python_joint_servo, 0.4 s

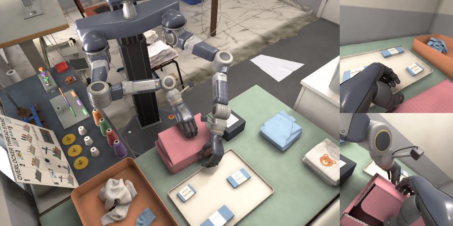R joints 7 92 -97 87 44 -74 84, 558 66 130, 20 2 -98, 97 11 20, 76, tips 15 0 124, 21 90 125, 4 91 125, -12 90 122, -27 92 108. L joints 27 75 -90 52 102 -31 26, 701 63 63, -1 -65 -76, -100 1 1, 24, tips 15 -27 125, 21 -66 125, 4 -66 126, -12 -67 122, -28 -69 110. Torso joints 491. Base. Camera 1212 -219 1077, -63 19 -76, 38 92 -8
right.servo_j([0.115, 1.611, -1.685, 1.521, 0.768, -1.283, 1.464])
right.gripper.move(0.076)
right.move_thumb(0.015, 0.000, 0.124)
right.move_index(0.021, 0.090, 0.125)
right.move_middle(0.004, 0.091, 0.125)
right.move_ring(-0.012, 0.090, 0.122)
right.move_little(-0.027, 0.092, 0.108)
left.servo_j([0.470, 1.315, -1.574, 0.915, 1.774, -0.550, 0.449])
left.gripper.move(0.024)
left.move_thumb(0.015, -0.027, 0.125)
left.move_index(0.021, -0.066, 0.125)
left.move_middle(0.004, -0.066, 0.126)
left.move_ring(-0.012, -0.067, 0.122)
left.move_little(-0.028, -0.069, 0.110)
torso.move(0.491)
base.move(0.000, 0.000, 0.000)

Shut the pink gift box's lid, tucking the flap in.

right.servo_j([0.122, 1.589, -1.730, 1.578, 0.700, -1.290, 1.544])
right.gripper.move(0.060)
right.move_thumb(0.015, 0.009, 0.125)
right.move_index(0.021, 0.084, 0.125)
right.move_middle(0.004, 0.087, 0.125)
right.move_ring(-0.012, 0.087, 0.122)
right.move_little(-0.027, 0.086, 0.109)
left.servo_j([0.470, 1.314, -1.573, 0.914, 1.775, -0.549, 0.447])
left.move_little(-0.027, -0.069, 0.110)
torso.move(0.492)
